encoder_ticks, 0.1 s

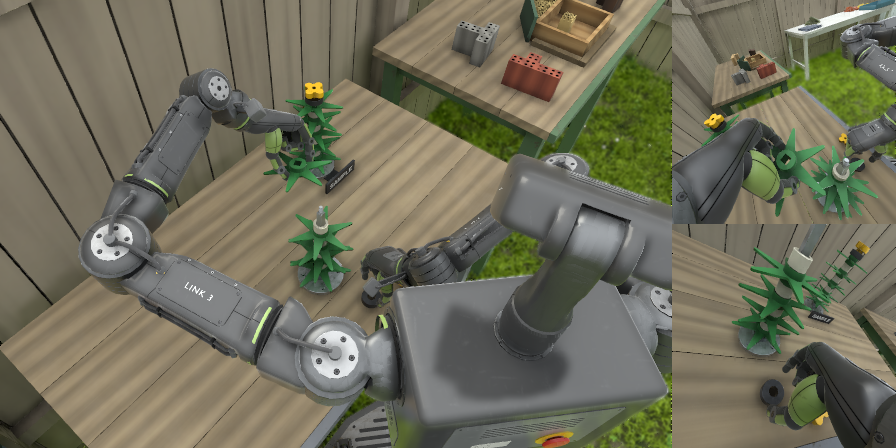R joints 79 6 -105 124 35 -86 110, 308 100 806, -5 13 -99, 96 29 -1, 35, tips 15 13 124, 15 81 126, 6 43 74, -10 40 66, -22 39 60. L joints 102 61 -91 87 130 -74 -19, 467 236 1016, -33 -24 -91, -61 79 1, 27, tips 15 -18 124, 15 -76 126, 6 -45 63, -10 -43 56, -22 -41 51. Torso joints 346. Base. Camera -206 264 1730, 59 -9 -80, -12 -99 2
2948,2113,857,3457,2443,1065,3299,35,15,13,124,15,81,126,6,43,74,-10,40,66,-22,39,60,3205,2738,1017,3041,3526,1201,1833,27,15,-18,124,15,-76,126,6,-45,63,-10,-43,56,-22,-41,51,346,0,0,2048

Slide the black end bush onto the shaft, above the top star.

2948,2113,857,3458,2443,1065,3299,35,15,12,124,15,81,126,6,43,73,-10,40,66,-21,39,60,3201,2695,1039,3019,3556,1139,1772,12,16,-28,123,16,-66,124,6,-45,63,-10,-43,56,-21,-41,50,346,0,0,2048
